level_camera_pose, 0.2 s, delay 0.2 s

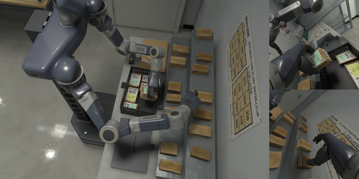R 305 1014 466, 45 87 22, 37 -40 84, 75, tips 15 2 124, 24 92 125, 6 91 125, -10 41 66, -21 39 59. L 95 1100 578, -5 97 -24, 10 24 97, 56, tips 16 -11 124, 24 -82 125, 6 -82 125, -10 -43 56, -22 -42 51. Base. Camera 1312, 0 88 47, 100 0 0
R576753366545587522537460584075t500500500i500500500m500500500r500500500l500500500 L524775394495597476510524597056t500500500i500500500m500500500r500500500l500500500 B500500500

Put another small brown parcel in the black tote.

R581757365554584503528479594075l501500500 L518781394517598490519506598041t501488499i500506500m500506499
